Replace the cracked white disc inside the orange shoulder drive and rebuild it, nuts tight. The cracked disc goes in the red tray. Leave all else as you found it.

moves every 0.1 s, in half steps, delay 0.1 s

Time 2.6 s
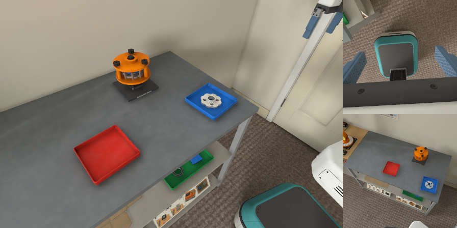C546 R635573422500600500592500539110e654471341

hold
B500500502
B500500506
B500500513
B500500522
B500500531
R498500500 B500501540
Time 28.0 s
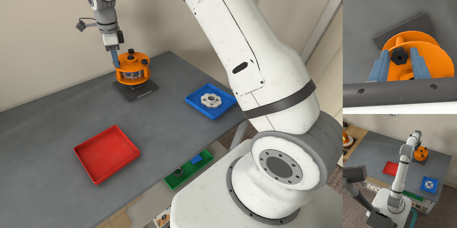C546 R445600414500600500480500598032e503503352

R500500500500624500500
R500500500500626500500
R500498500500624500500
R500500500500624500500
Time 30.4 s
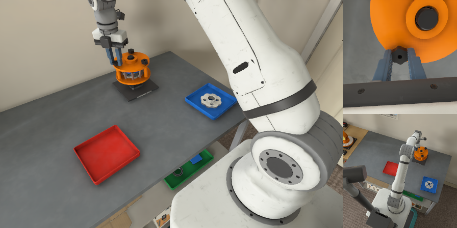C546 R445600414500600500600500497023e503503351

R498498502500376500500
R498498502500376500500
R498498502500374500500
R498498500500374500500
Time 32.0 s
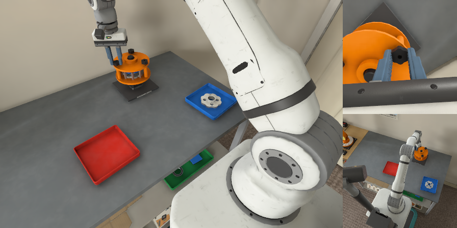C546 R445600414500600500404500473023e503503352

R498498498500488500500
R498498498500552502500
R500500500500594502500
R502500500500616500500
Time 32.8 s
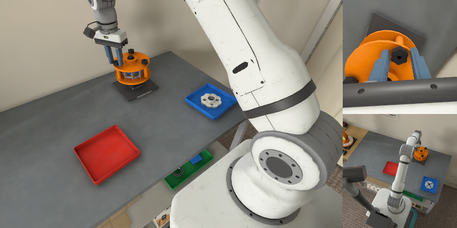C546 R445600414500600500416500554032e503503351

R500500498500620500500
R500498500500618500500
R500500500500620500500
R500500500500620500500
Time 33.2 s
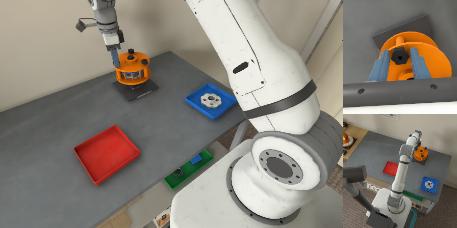C546 R445600414500600501482499598032e503503351

R500498500500620500500
R500498500500618500500
R500500500500618500500
R500500498500620500500
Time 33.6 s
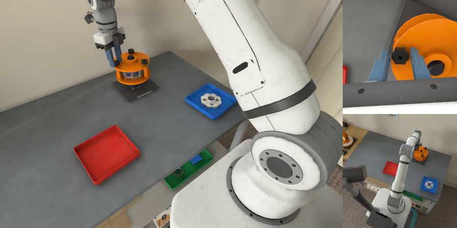C546 R445600414500600501552499586032e503503351

R502500500500620500500
R502500500500620500500
R500500500500618500500
R500498500500618502500
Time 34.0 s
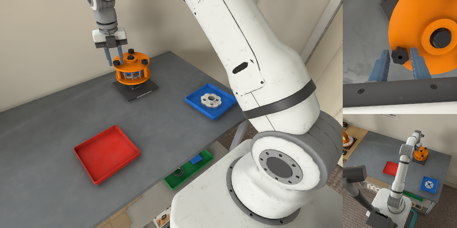C546 R445600414500600500600499510032e503503352

R500498500500612500500
R500498500500574500500
R500500500500532500500
hold
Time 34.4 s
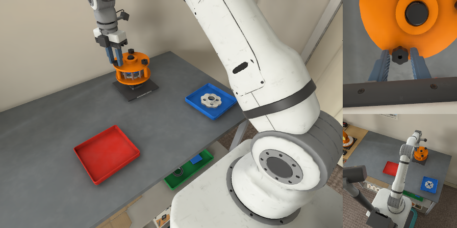C546 R445600414500600500586500449032e503503352

hold
hold
R500500498500492500468
R500500498500478500500
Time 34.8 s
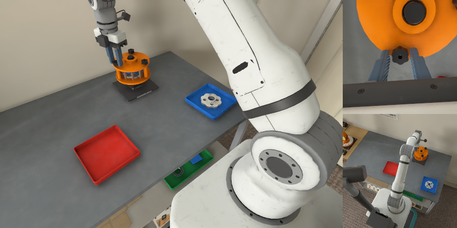C546 R445600414500600500586500449032e503503352

R500498500500440500500
R500498500500404500500
R500498500500382500500
R498498500500378500500
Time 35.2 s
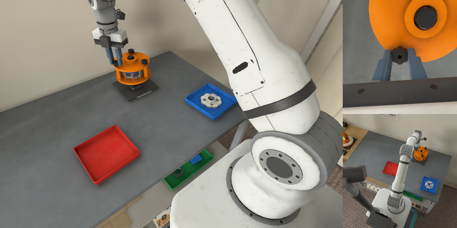C546 R445600414500600500599500483024e503503352

R498498500500378500500
R498498500500378500500
R498498500500378500500
R498498500500378500500
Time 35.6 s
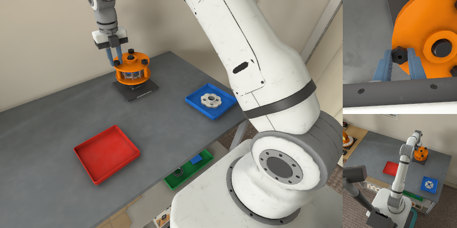C546 R445600414500600500571500570023e503503351

R498498500500378500500
R498498500500378500500
R498498500500378500500
R498498500500378500500
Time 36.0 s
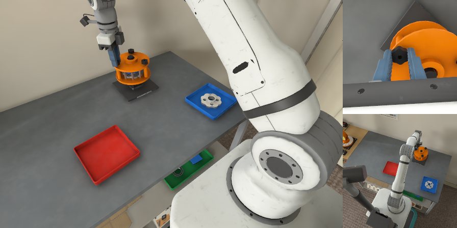C546 R445600414500600500495500600023e503503351

R498498500500378500500
R498498500500378500500
R498496500500378500500
R498494500500386500500
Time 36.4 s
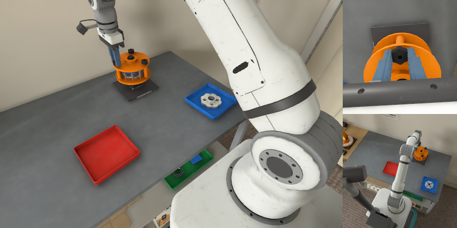C546 R445600414500600501430500571023e503503351

R498496500500426502500
R500498498500468502500
hold
hold
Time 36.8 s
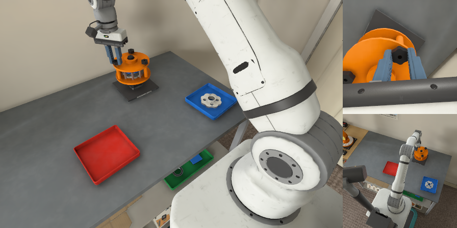C546 R445599414500600500403500524023e503503351

R500500500
R500488500
R500470500
R495458493500510500500
R490462479498526498500
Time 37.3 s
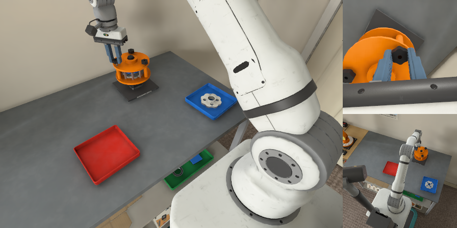C546 R445596414500600500403499524023e504501350

R480474461500552498500
R471488443500578500500
R465498433500598500500
R466506431498610500500
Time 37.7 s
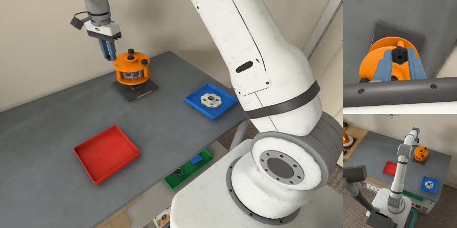C546 R442591407500600501416500554023e503498346

R467516434500616500500
R468524438500620500500
R471534443500620500500
R474546451500620500500
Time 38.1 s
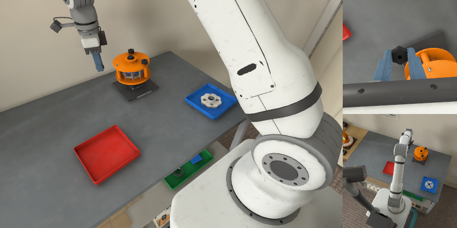C546 R434595392500600500489500599023e499497339

R480560459500618500500
R485572466500618500500
R491590478500606500500
R494610489500584500500
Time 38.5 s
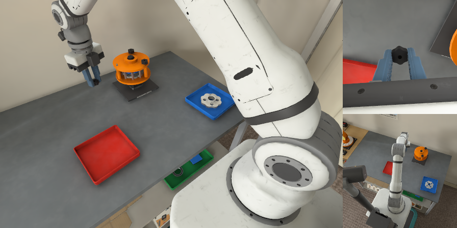C546 R430608385501600500565499576023e494501339

R499616496500554502500
R500606500
R500580500
R500552498500500500500
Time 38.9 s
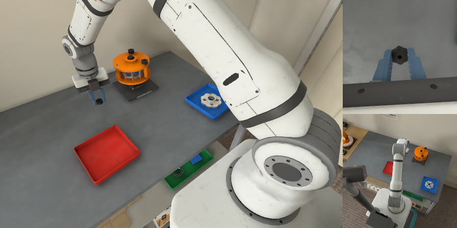C546 R430629384500600500585500552023e487511343

R500526500500500500513
hold
hold
R500500500
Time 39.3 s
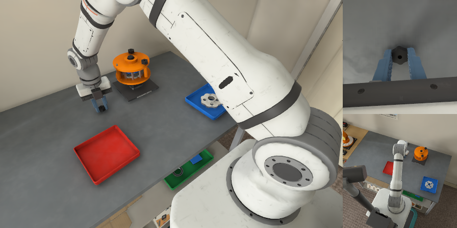C546 R430634384500600500585500552029e486513344

hold
hold
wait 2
R500476500
R500450500
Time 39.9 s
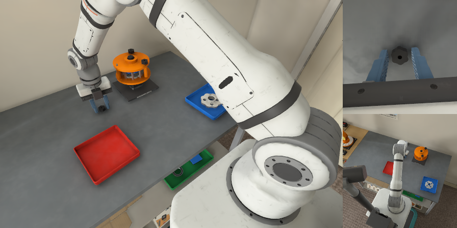C546 R430633384500600500585500552036e487513344

R500414500500502500500
R502392500500510500500
R509376506500546500500
R521378515500584500500
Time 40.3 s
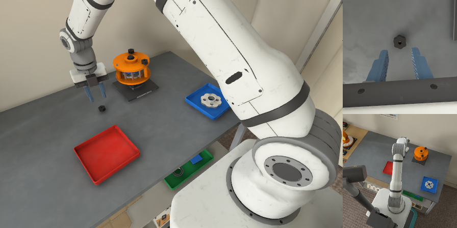C546 R430617384500600500588500548036e491505341

R537396528500608500500
R551420540500614498500
R561444548500616498500
R567462551500616500500
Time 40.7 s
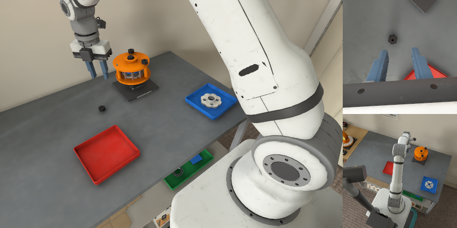C546 R439596391500600500594500467036e503494339

R570478554500616500500
R572490556500616500500
R573496559500616500500
R577500560500616500500
